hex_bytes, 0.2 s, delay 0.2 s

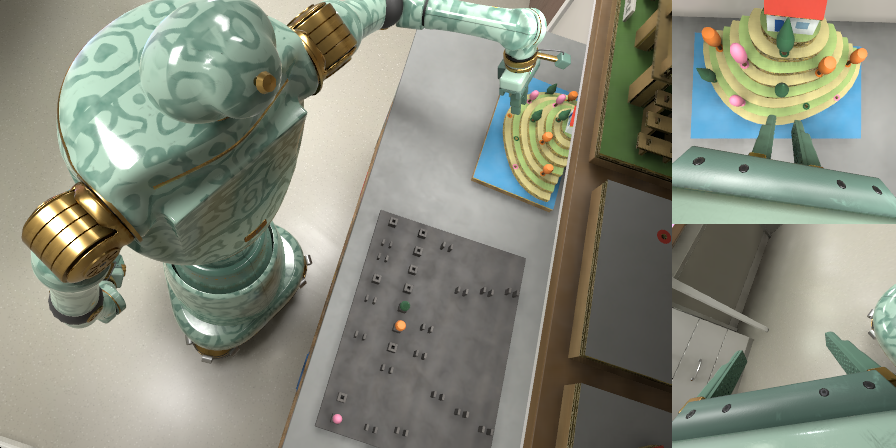R -492 1415 411, -42 53 74, 87 47 16, 110. L 539 1000 683, 36 91 -23, -54 0 -84, 23. Base. Camera 1945, 11 93 35, 99 -11 0

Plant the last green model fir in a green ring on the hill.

800800800800800800000907A998ED75079A999AD9800800800
